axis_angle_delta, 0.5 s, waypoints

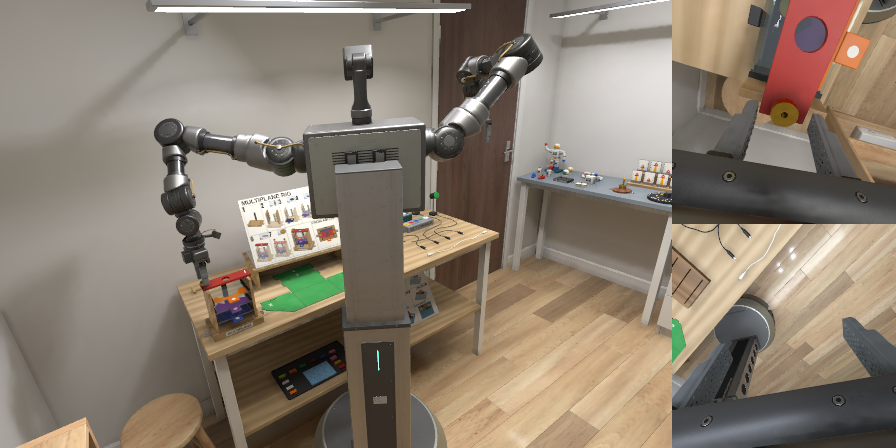R 426 -467 533, 0 0 -100, 0 -100 0, 110. L -15 576 222, 0 0 -100, -80 -60 0, 50. Base. Camera -1141 64 840, 93 3 -37, 0 -100 -8

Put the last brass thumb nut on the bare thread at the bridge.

right position: 0.0 -0.1 0.0
left position: 0.1 0.0 19.9
